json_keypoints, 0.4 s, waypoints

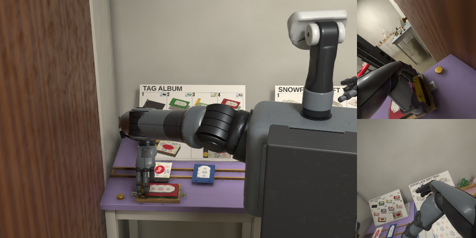R 490 -93 1213, 12 86 -50, 99 -15 -1, 96, tips 17 -13 122, 29 106 123, 6 107 125, -18 107 121. L 416 538 837, -3 -3 -100, 96 26 -3, 70, tips 17 -4 123, 28 -95 124, 6 -86 124, -14 -42 56. Base. Camera -1015 39 1787, 88 23 -42, 25 -97 -1
{"right": {"points": [474.7, -195.2, 1273.4, 432.1, -84.0, 1213.4, 546.9, -101.1, 1212.6], "thumb": [16.8, -12.7, 121.9], "index": [29.1, 106.0, 123.5], "middle": [5.6, 107.0, 124.6], "ring": [-18.0, 106.8, 121.1]}, "left": {"points": [419.3, 540.9, 957.0, 459.7, 549.7, 835.7, 372.8, 526.0, 838.5], "thumb": [16.6, -3.8, 123.4], "index": [28.0, -95.0, 124.0], "middle": [5.6, -85.7, 124.0], "ring": [-13.5, -42.4, 56.3]}, "base": [0.0, 0.0, 0.000]}

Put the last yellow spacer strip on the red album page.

{"right": {"points": [475.0, -195.0, 1273.2, 432.4, -83.8, 1213.2, 547.2, -100.9, 1212.4]}, "left": {"points": [419.4, 541.0, 956.2, 462.9, 550.7, 834.8, 370.1, 525.3, 837.6], "thumb": [16.6, -1.2, 123.3], "index": [28.2, -98.6, 123.8], "middle": [5.6, -89.8, 123.3], "ring": [-13.4, -42.3, 56.4]}}
